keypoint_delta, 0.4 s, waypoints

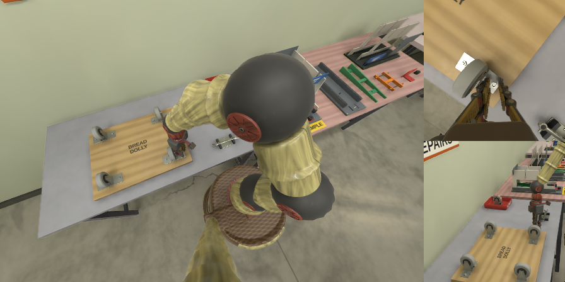R -166 738 284, -8 100 -3, 49 6 87, 20. Camera 800, 0 91 42, 100 0 0

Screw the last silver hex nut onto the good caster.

R499499499537504499463498501
